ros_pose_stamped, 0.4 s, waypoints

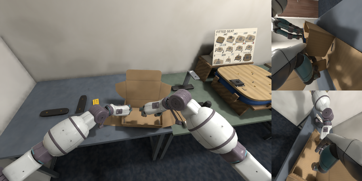R 583 -50 117, 34 0 -94, 1 100 0, 45, tips 21 25 153, 30 91 155, 6 91 155. L 680 129 57, 83 -1 -55, 1 100 -1, 0, tips 24 -45 133, 28 -64 135, 9 -56 79. Base. Head 5 44. Camera 149 7 739, 72 6 -69, 9 -100 0
right_pose: {position: {x: 0.5830, y: -0.0502, z: 0.1175}, orientation: {x: 0.007, y: 0.985, z: 0.001, w: 0.173}}
right_gripper: {position: 0.0450}
right_thumb: {thumb_x: 0.0212, thumb_y: 0.0254, thumb_z: 0.1530}
right_index: {index_x: 0.0295, index_y: 0.0906, index_z: 0.1548}
right_middle: {middle_x: 0.0058, middle_y: 0.0911, middle_z: 0.1547}
left_pose: {position: {x: 0.6803, y: 0.1295, z: 0.0575}, orientation: {x: 0.001, y: 0.881, z: -0.006, w: 0.473}}
left_gripper: {position: 0.0000}
left_thumb: {thumb_x: 0.0244, thumb_y: -0.0452, thumb_z: 0.1326}
left_index: {index_x: 0.0285, index_y: -0.0636, index_z: 0.1345}
left_middle: {middle_x: 0.0087, middle_y: -0.0564, middle_z: 0.0792}
base: {forward: 0.0000, left: 0.0000, turn_left: 0.000}
head: {pan: 0.086, tilt: 0.768}

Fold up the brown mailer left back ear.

right_pose: {position: {x: 0.5637, y: -0.0567, z: 0.1128}, orientation: {x: 0.002, y: 0.986, z: 0.001, w: 0.169}}
right_gripper: {position: 0.0455}
right_thumb: {thumb_x: 0.0214, thumb_y: 0.0254, thumb_z: 0.1530}
right_index: {index_x: 0.0295, index_y: 0.0908, index_z: 0.1548}
right_middle: {middle_x: 0.0059, middle_y: 0.0912, middle_z: 0.1547}
left_pose: {position: {x: 0.6797, y: 0.1297, z: 0.0539}, orientation: {x: 0.001, y: 0.882, z: -0.006, w: 0.472}}
left_thumb: {thumb_x: 0.0261, thumb_y: -0.0592, thumb_z: 0.1255}
left_index: {index_x: 0.0310, index_y: -0.0497, index_z: 0.1246}
left_middle: {middle_x: 0.0087, middle_y: -0.0564, middle_z: 0.0799}
